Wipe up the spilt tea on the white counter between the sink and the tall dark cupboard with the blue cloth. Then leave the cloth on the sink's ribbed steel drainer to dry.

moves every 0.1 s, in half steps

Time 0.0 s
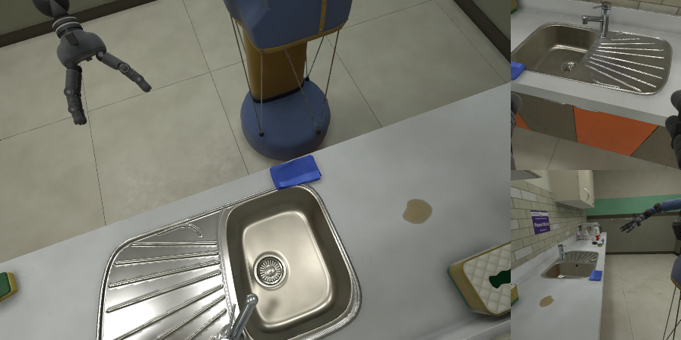C568 R396658367542554427414499449152t500408677i515590678m485590678e355595541

R504498499t500501500i500499500m500499500
R515506493502498502500t500509500i500491500m500491500
R536520485505496503500t500512500i500488500m500488500
R560534474509494504500t500511499i500489499m500489499
R577542466511492504500t500508499i500490499m500490499
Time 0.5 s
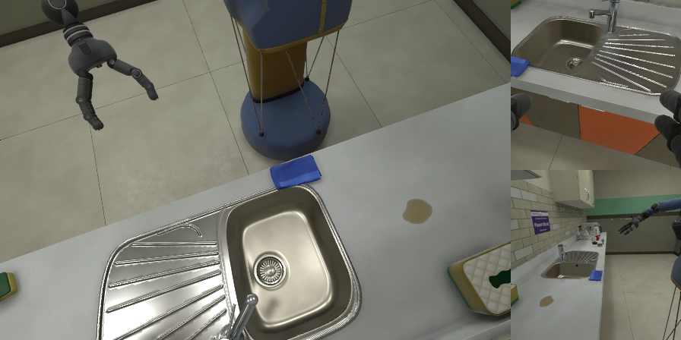C568 R404663363544558431416500446133t500421677i515576678m485576678e352593534

R584548463511490506500t500506500i500489500m500489500
R587550464511490506500t500506500i500488500m500488500
R587550464511490506500t500506500i500495500m500495500
R589550464511490506500t500507500i500495500m500495500
R589548466511488506500t500508500i500497500m500497500
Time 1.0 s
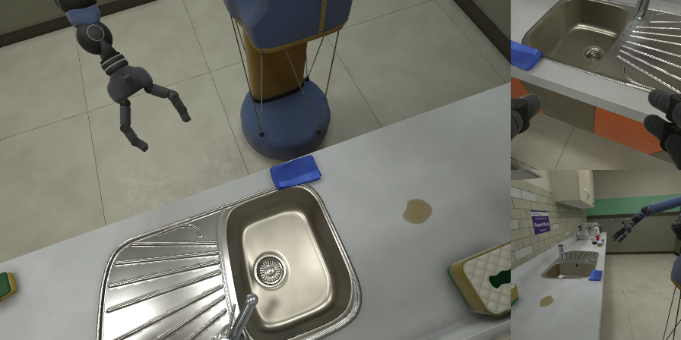C568 R427677353546567442421502439111t500432677i515564678m485564678e343590504

R589548468511488506500t500500501i500495500m500495500
R592546472509488504500t500511501i500487500m500487500
R593542475507490505500t500503500i500499500m500499500
R596540479505488507500t500510499i500495500m500495500
R597536483505488507500t500498499i500506500m500506500e488568366
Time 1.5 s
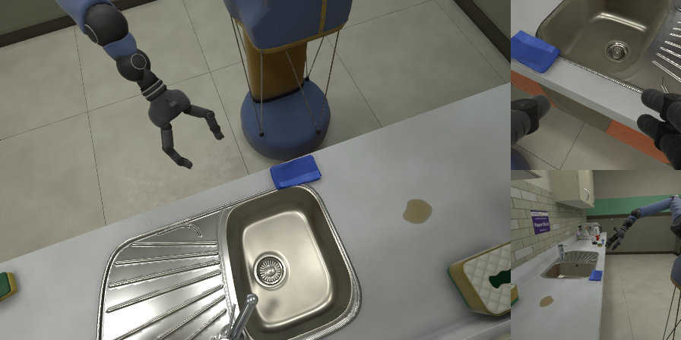C568 R451689346549574453428503430094t500441677i515557678m485557678e337598469

R597532487503488505500
R590526492501488506500
R583522498499490506500t500498500
R572516502499490504500
R564510506497492505500
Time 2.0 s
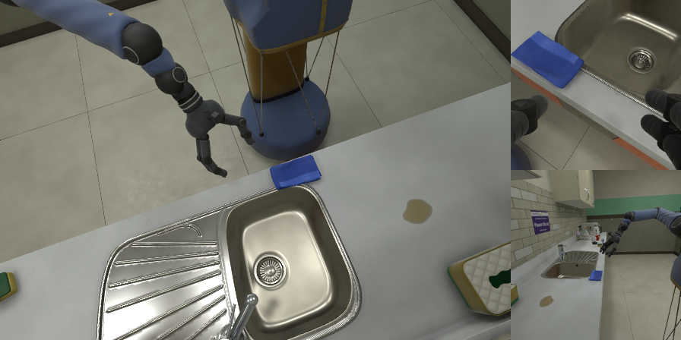C568 R471696344549576458434501425103t500437677i515562678m485562678e336621437

R560508504497492505500
R558508505496492503500
R558508507496492503500
R557504509496492503500e534604426
R559506509497492505500e545594420
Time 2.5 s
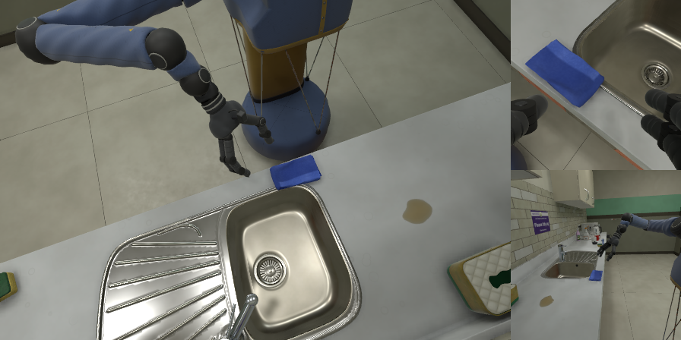C568 R487699345551576460441497420103t500437677i515562678m485562678e342651416

R563506508495492505500
R571508508495492505500
R573508510495492505500
R567508509497492505500e561546427
R553506510497492505500e543514449
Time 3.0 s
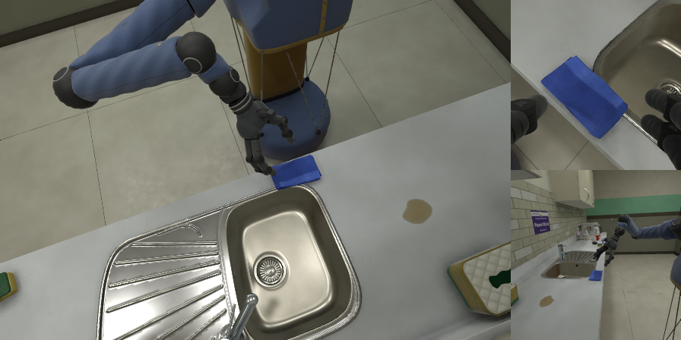C568 R504702347551577461447492415103t500437677i515562678m485562678e360671392

R530500508e520498476
hold
hold
R500498502
hold
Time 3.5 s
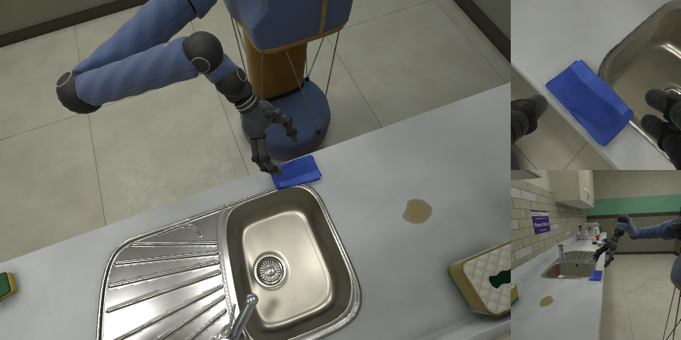C568 R506702347551577461449491415103t500437677i515562678m485562678e363671387

hold
R512514498t500506500i500495500m500495500e491496508
R521534494e493496505
R529546490i500495500m500495500e496492501
R528548488i500496500m500496500e500502500
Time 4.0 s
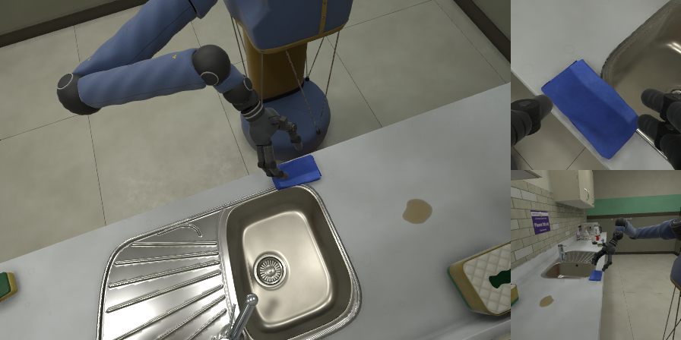C568 R511710345551577461449490415092t500442677i515557678m485557678e364671386

R524546489e502516502
R521544494t500501500
R516534497i500497500m500497500
R512526498t500509500i500492500m500492500
R508520498t500502500i500498500m500498500
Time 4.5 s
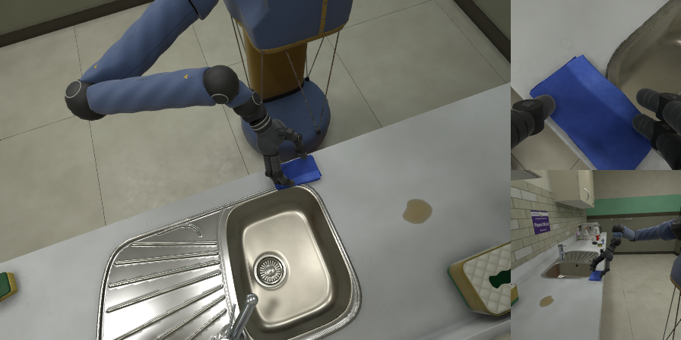C568 R515720343551577461449491415081t500447677i515551678m485551678e367676384

R506518499t500499500i500502500m500502500
R504510499m500504500
Rm500504501
Rm500504501
hold
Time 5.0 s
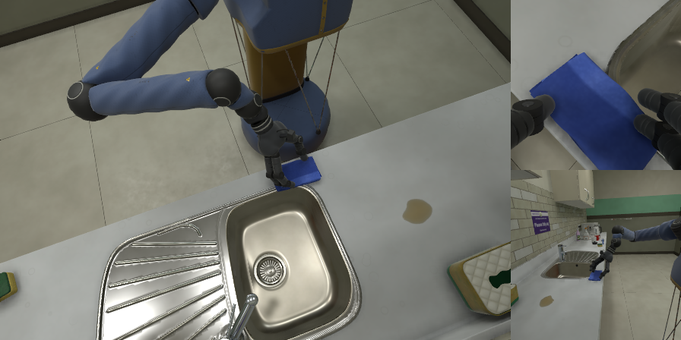C568 R515721342550577460449489415087t500444677i515554678m485554678e367678384

Rm500503501
hold
Rt500504500i500496500m500496501
Rt500505500i500495500m500495500
Ri500495500
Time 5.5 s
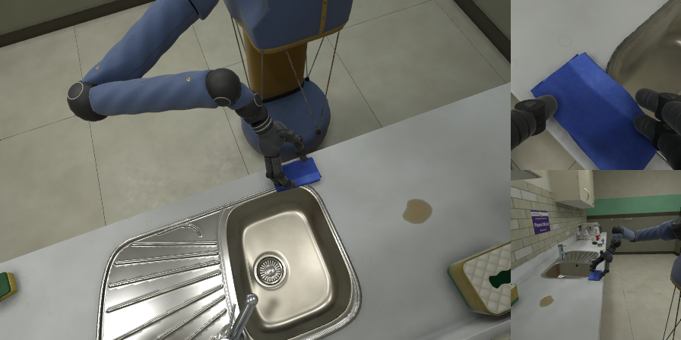C568 R515721342550577460449489415082t500448677i515550678m485554678e368678384

R503504504502498498500t500505500i500495500m500495500
Rt500505500i500495500m500494501
R503502505502498500500t500505500i500495500
R503502504502498500500t500505500i500495500m500499501
R503502504502498500500t500505500i500495500
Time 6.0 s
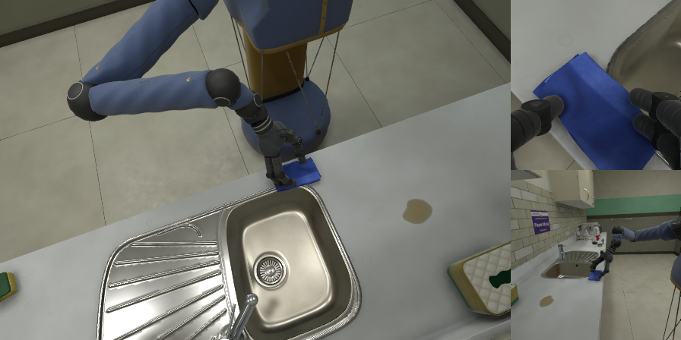C568 R515721342550576459450487414071t500455677i515544678m485553678e367678385

R503502504502498500500t500505500i500495500
R503502504502496500500t500505500i500495500
R503502504500496500500t500505500i500495500
R503502504500496500500t500505500i500495500
R503502504500496500500t500506500i500495500
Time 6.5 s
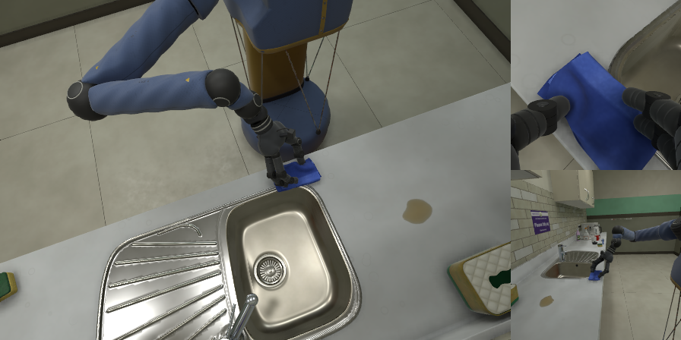C568 R515722343551576460452486413062t500461677i515537678m485554678e367678385

R502502502t500506500i500495500m500499500
R502502502498496502500t500506500i500495500
R502500502498496502500t500506500i500495500
R503500504498496502500t500506500i500495500
R502500502496496503500t500506500i500495500
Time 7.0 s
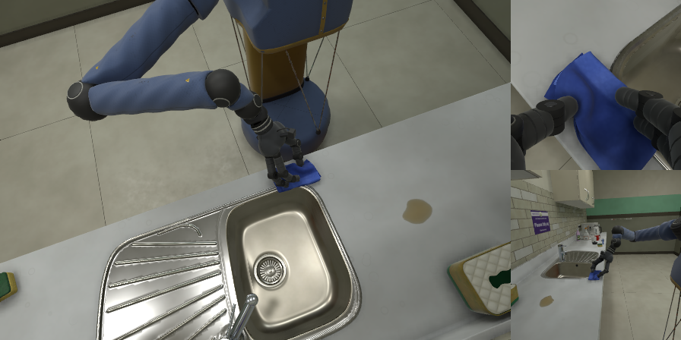C568 R515722343551577460455484412050t500469677i515530678m485554678e367678385

R503500504496494503500t500506500i500495500
R501500504496494503500t500506500i500495500
R500500502496496503500t500506500i500495500
Rt500506500i500495500
Rt500505500i500495500
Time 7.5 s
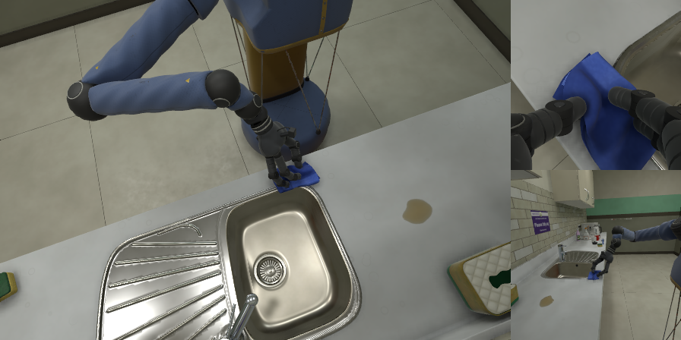C568 R515722343551576460459481411036t500479677i515521678m485553678e367678385

Rt500505500i500495500
R503496504t500505500i500495500
Rt500505500i500495500
R502496502500498500500t500505500i500495500
Rt500505500i500495500
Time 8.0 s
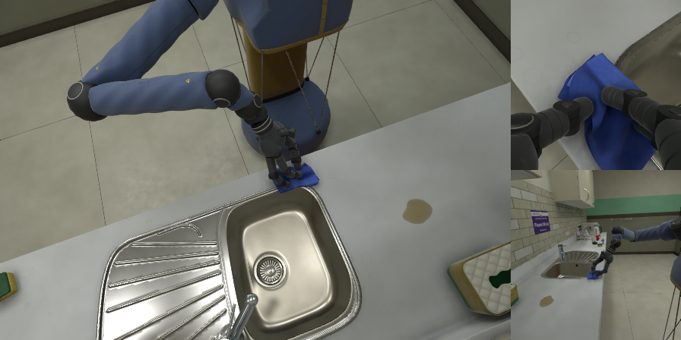C568 R516722342551576461459481411025t500486677i515514678m485553678e367678385

Rt500505500i500495500
R501498504t500506500i500495500
Rt500506500i500494500
R501496504t500506500i500494500
R501494506i500494499
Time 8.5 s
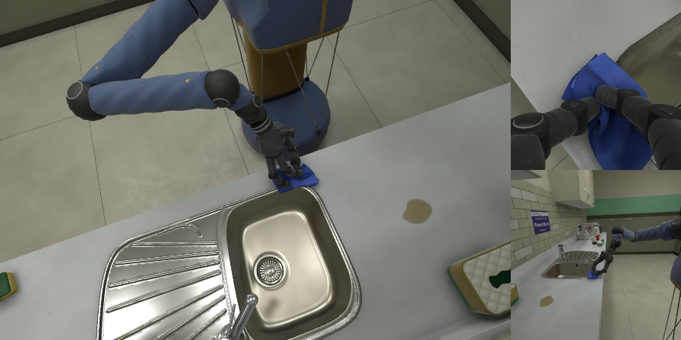C568 R515722343551576461459481411017t500492678i515509680m485553678e367678385

Rt500507497i500493497m500495500
Rt500519490i500484493m500485499
R502498502t500528483i500476488m500476497
Rt500531481i500473486m500477496
Rt500528482i500471486m500484497
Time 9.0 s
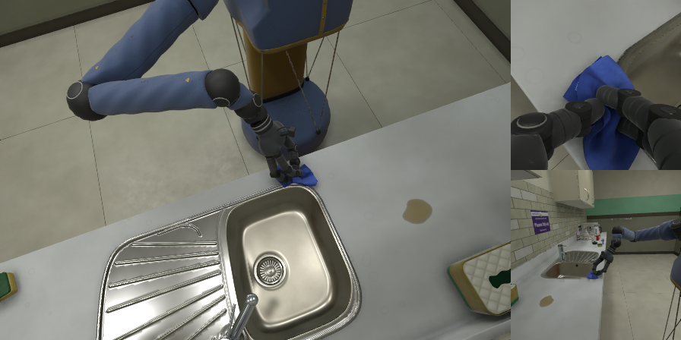C568 R515722343551576461459481411000t500498676i515510679m485530675e367678385

Ri500470486m500491498
Rt500526483
Rm500495499
hold
Rm500495499
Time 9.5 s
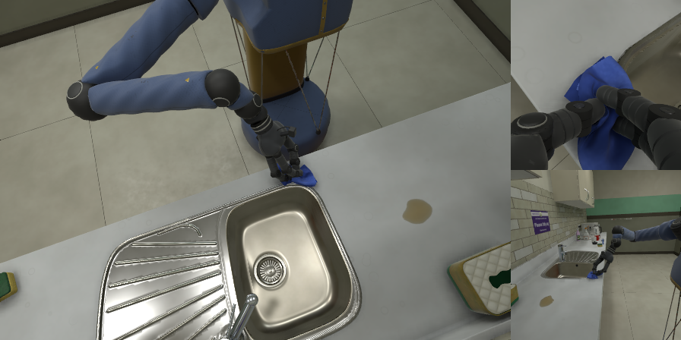C568 R515722343551576461459481411000t500498675i515510680m485528675e367678385

hold
hold
hold
hold
hold
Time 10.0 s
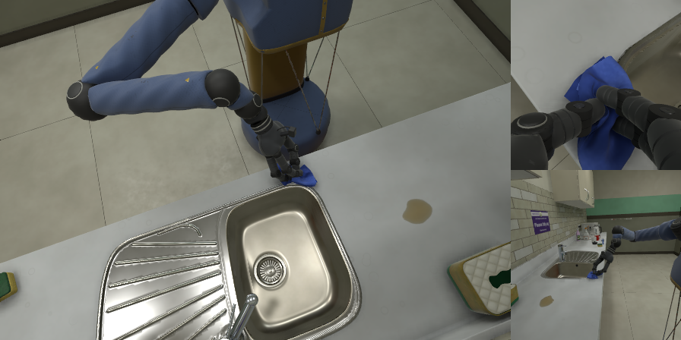C568 R515722343551576461459481411000t500498675i515510680m485527675e367678385

hold
hold
hold
hold
hold
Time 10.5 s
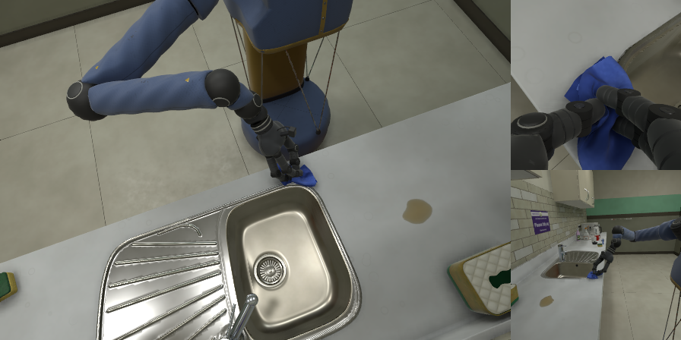C568 R515722343551576461459481411000t500498675i515510680m485528675e367678385

hold
hold
hold
hold
hold
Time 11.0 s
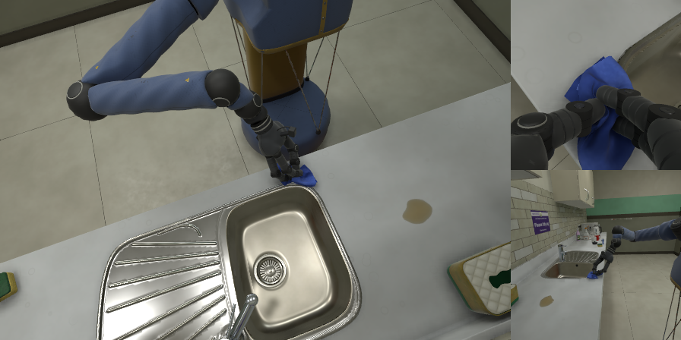C568 R515722343551576461459481411000t500498675i515510680m485528675e367678385

hold
hold
hold
R501474504
R503450504
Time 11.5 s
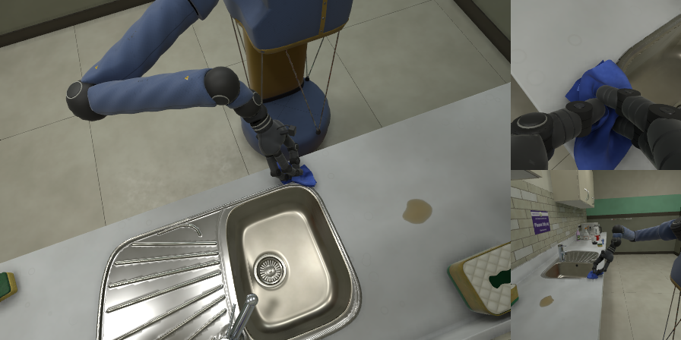C568 R515718343551576461459481411000t500498675i515510680m485527675e367677385

R512434500498502500500
R526434497498506498500
R549442490497510496500
R571452486496514493500
R584460483496516493500e595506422
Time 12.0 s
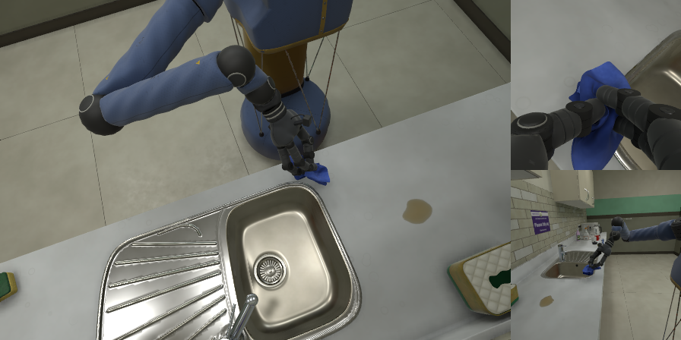C568 R524705341551574456453481414000t500498675i515510680m485527675e381676371

R587466485495516493500e595488426
R587468485495516493500e588462432
R585470485494516491500e582442441
R584468483494516491500e579432444
R587468485494516491500e591422447
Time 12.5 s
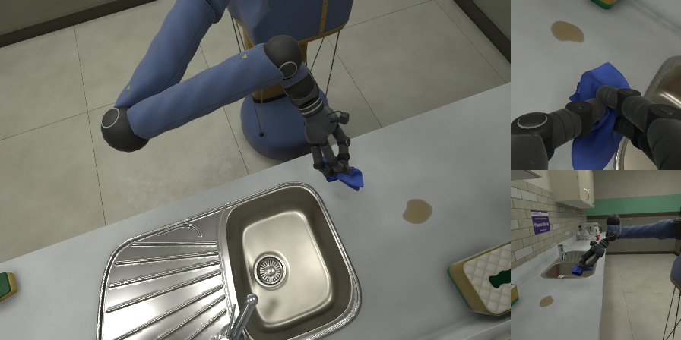C568 R549697335549568445439482423000t500498675i515510680m485527675e406664352

R583470486494516491500e587422454
R567474489496512493500e568434470
R542482494497508496500e541460482
R516490499e518486497
Re496500503
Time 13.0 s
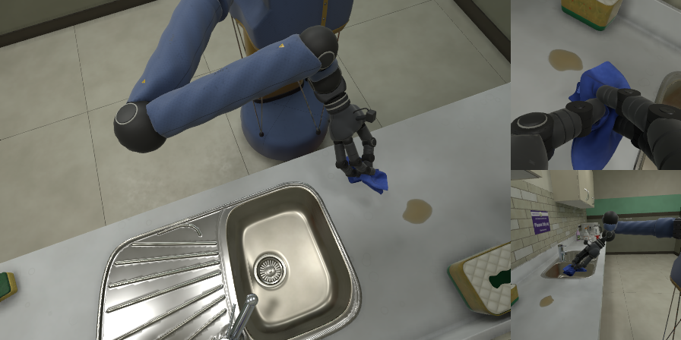C568 R561692332547565440432482429000t500498675i515510680m485527675e423649343

hold
hold
R503500504
hold
R503496504
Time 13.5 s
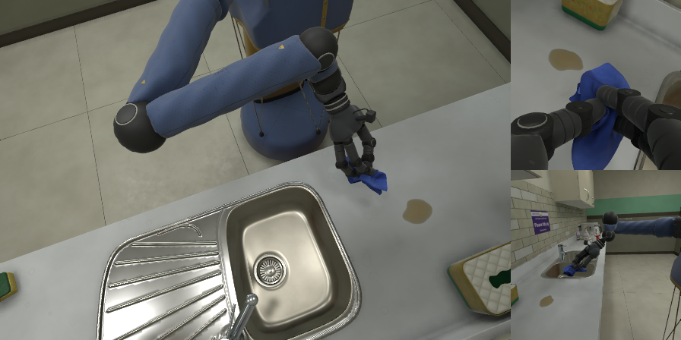C568 R561693332547565440432482429000t500498675i515510680m485527675e423649343

hold
hold
hold
hold
hold
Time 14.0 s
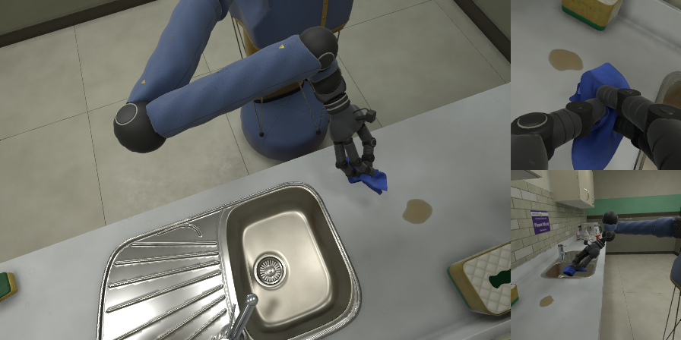C568 R561693332547565440432482429000t500498675i515510680m485527675e423649343

hold
hold
hold
hold
hold
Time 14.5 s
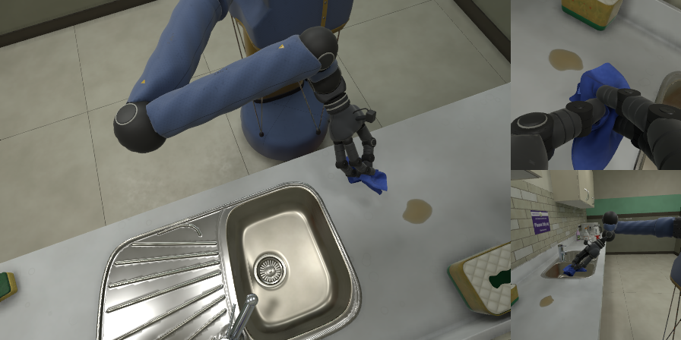C568 R561693332547565440432482429000t500498675i515510680m485527675e423649343

hold
hold
hold
hold
hold
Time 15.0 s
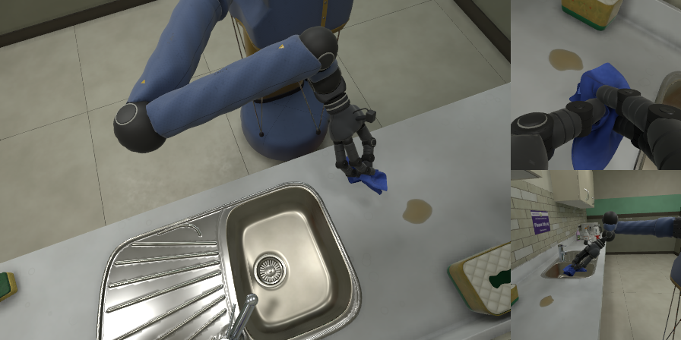C568 R561693332547565440432482429000t500498675i515510680m485527675e423649343

hold
hold
hold
hold
hold
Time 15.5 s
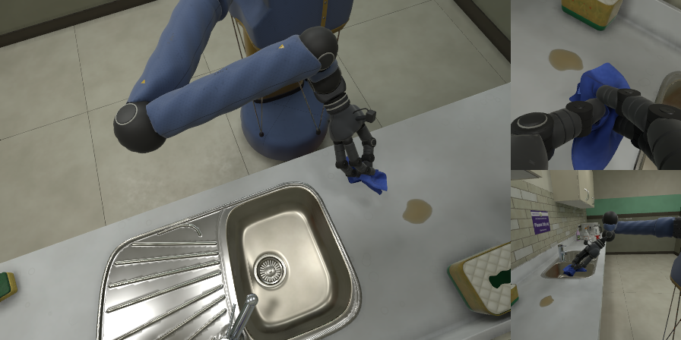C568 R561693332547565440432482429000t500498675i515510680m485527675e423649343

hold
hold
hold
hold
hold
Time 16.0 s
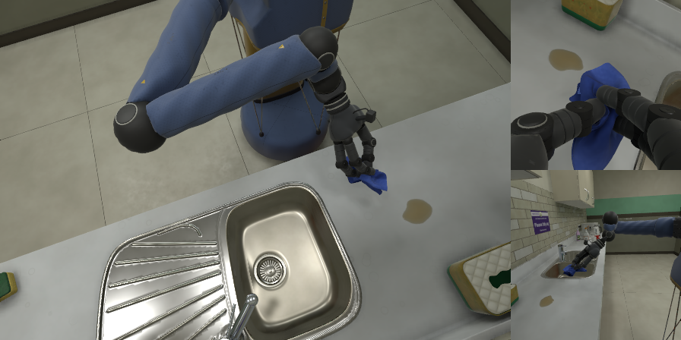C568 R561693332547565440432482429000t500498675i515510680m485527675e423649343

hold
hold
hold
hold
hold
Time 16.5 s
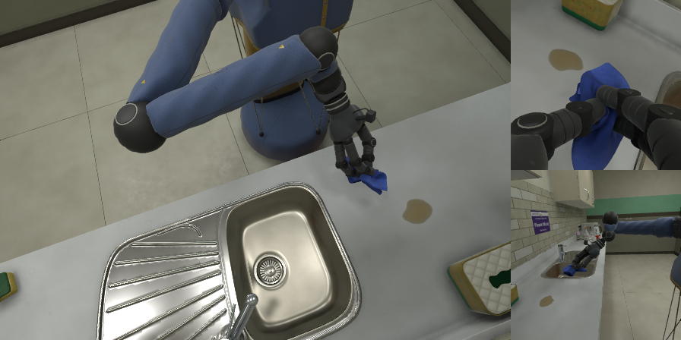C568 R561693332547565440432482429000t500498675i515510680m485527675e423649343

hold
hold
hold
hold
hold
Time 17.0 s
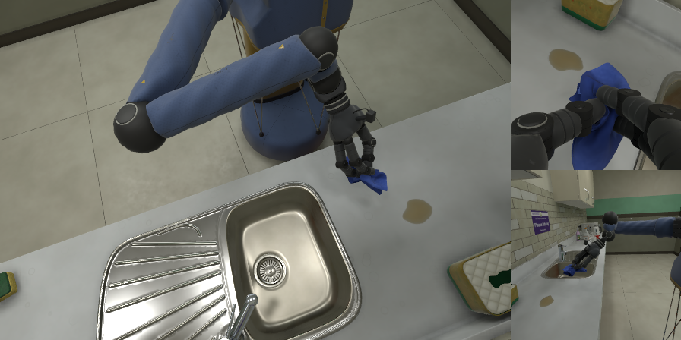C568 R561693332547565440432482429000t500498675i515510680m485527675e423649343

hold
hold
hold
hold
hold
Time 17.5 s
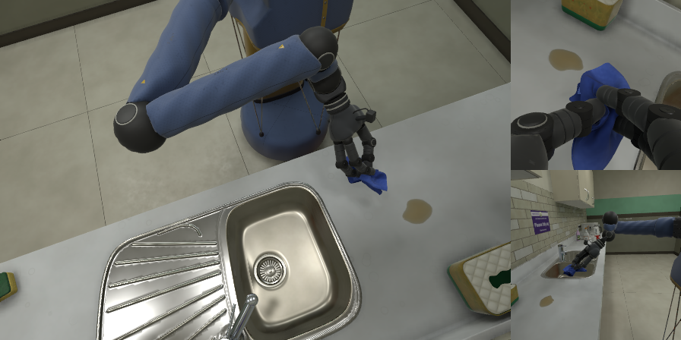C568 R561693332547565440432482429000t500498675i515510680m485527675e423649343

hold
hold
hold
hold
hold
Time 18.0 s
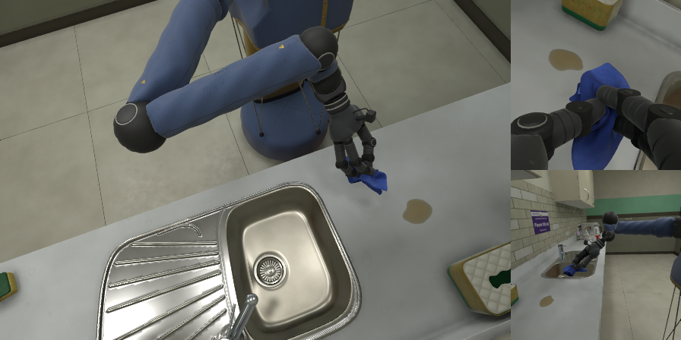C568 R561693332547565440432482429000t500498675i515510680m485527675e423649343

hold
hold
hold
hold
hold
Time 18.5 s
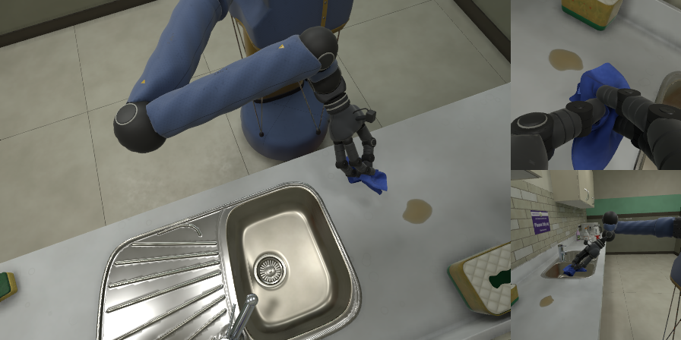C568 R561693332547565440432482429000t500498675i515510680m485527675e423649343

hold
hold
hold
hold
hold
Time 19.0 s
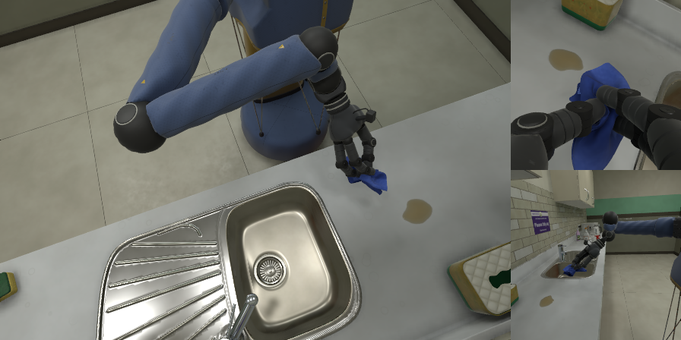C568 R561693332547565440432482429000t500498675i515510680m485527675e423649343

hold
hold
hold
hold
hold
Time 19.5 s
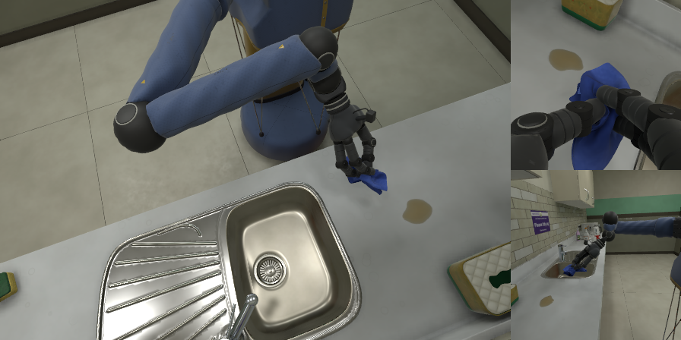C568 R561693332547565440432482429000t500498675i515510680m485527675e423649343

hold
hold
hold
hold
hold
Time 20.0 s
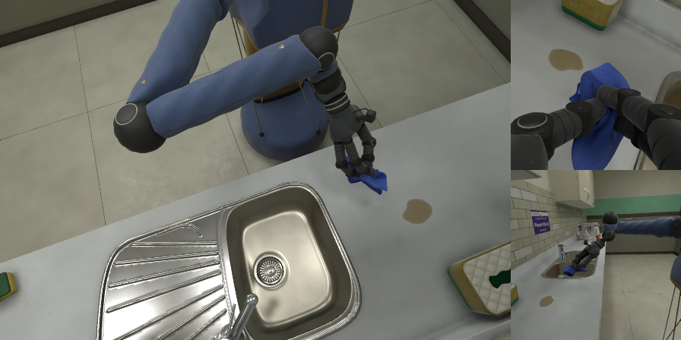C568 R561693332547565440432482429000t500498675i515510680m485527675e423649343

hold
hold
hold
hold
hold
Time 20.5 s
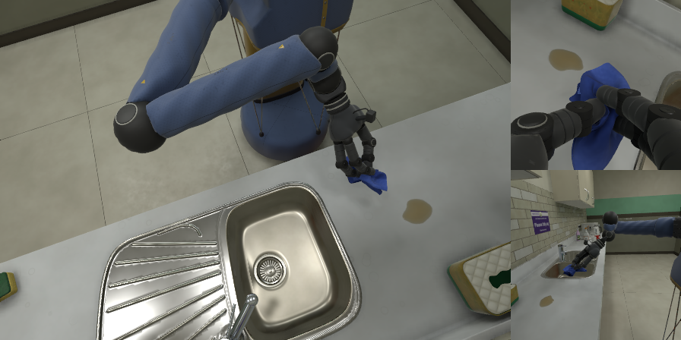C568 R561693332547565440432482429000t500498675i515510680m485527675e423649343

hold
hold
hold
hold
hold
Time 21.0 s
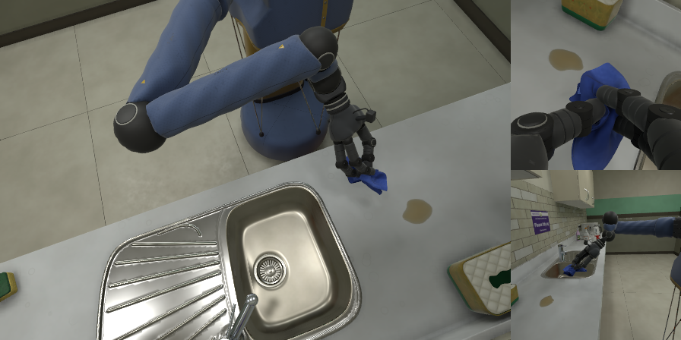C568 R561693332547565440432482429000t500498675i515510680m485527675e423649343

hold
hold
hold
hold
hold
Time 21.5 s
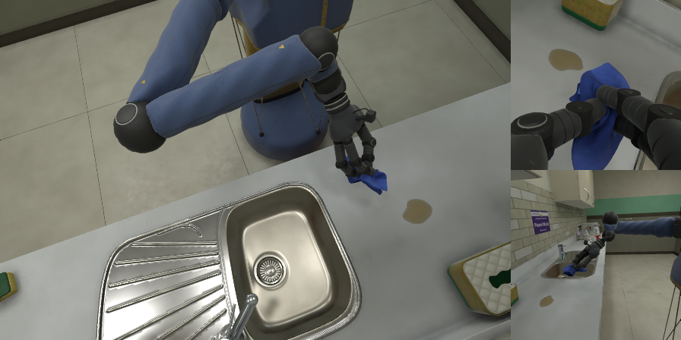C568 R561693332547565440432482429000t500498675i515510680m485527675e423649343

hold
hold
hold
hold
hold
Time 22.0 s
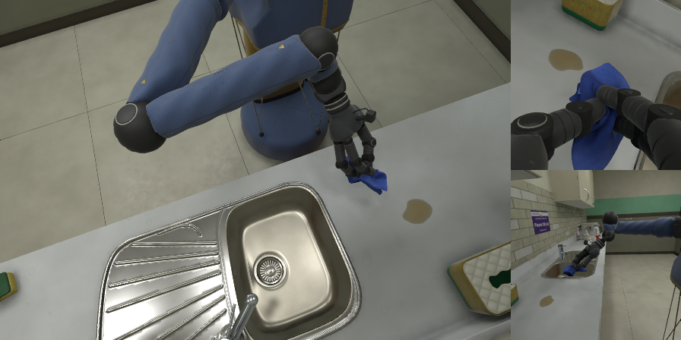C568 R561693332547565440432482429000t500498675i515510680m485527675e423649343

hold
hold
R522506496e506494499
R544516487e523482493
R567524477e537458491
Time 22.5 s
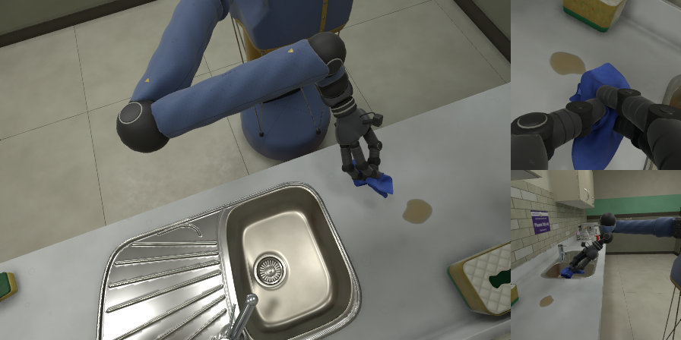C568 R567695330547565440432482429000t500498675i515510680m485527675e426646342

R578530472e547450489
R584530469500500498500e554474485
R584536469e555518489
R585528467
R584534469
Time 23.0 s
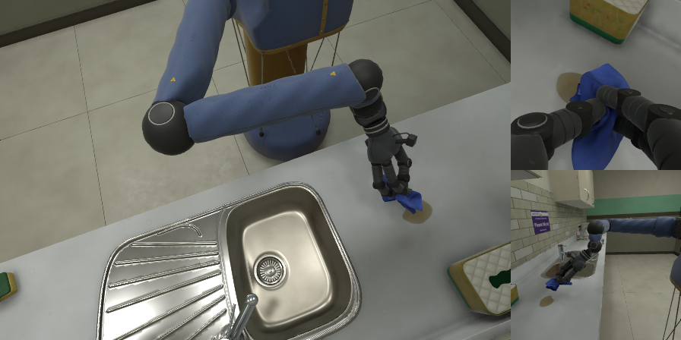C568 R586703321547565440432483429000t500498675i515510680m485527675e443642338

R582538470
R576540471
R556544475
R539546480
R521542484500500498500
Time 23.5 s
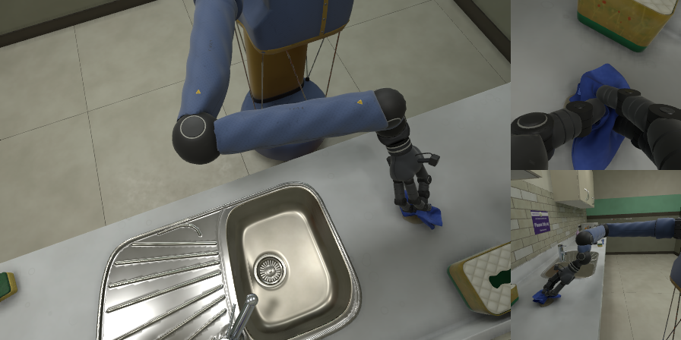C568 R604717312547565440432483429000t500498675i515510680m485527675e456651336

R514534487
R507518495
hold
hold
hold
